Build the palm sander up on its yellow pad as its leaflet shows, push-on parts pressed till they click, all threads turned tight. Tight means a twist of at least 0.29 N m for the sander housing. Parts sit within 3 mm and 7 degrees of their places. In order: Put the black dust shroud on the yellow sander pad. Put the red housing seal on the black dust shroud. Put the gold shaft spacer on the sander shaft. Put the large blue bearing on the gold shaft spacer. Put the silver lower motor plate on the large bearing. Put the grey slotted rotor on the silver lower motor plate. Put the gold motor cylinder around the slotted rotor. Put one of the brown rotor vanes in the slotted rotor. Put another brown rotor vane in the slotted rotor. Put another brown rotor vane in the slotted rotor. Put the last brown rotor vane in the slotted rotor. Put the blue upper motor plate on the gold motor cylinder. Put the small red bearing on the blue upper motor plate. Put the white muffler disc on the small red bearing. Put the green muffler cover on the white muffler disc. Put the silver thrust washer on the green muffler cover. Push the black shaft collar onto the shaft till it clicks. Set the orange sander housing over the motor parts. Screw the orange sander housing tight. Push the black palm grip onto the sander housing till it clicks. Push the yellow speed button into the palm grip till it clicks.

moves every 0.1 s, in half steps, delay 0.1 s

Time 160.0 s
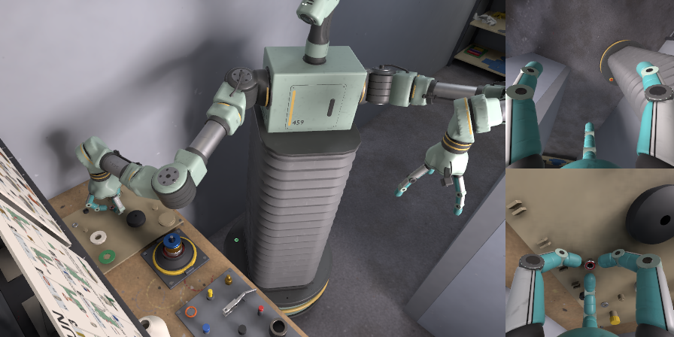C545 R401737437500600500484500401028t500478633i519511632m481511632e462672404 L626673408500600500401500487142t500582647i571459647m429459647e682629447

Rt500506499i496498500m504498500
Rt500505500i496498500m504498500
Rt500503500i496498500m504498500
Rt500503500i496498500m504498500
Rt500503500i496498500m504498500
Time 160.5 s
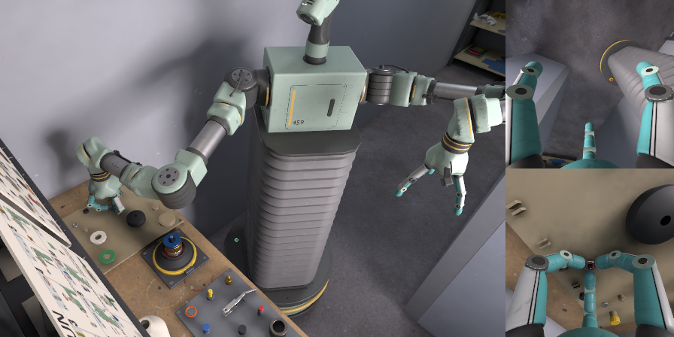C545 R401737437500600500484500401016t500484632i514508632m486508632e462672404 L626673408500600500401500487142t500582647i571459647m429459647e682629447

Rt500504500i496497500m504498500
Rt500504500i496497500m504497500
Rt500499500i499499500m501499500
Rt500502498i497498497m504498497
Rt500503497i494497495m506497495
hold
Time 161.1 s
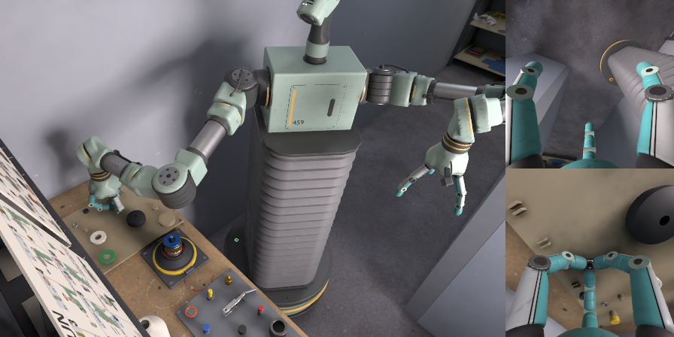C545 R401737437500600500484500401012t500486633i512507633m488507633e462672404 L626673408500600500401500487142t500582647i571459647m429459647e682629447

Ri494497496
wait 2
R502484502
R507468497
R529450480
R554440461
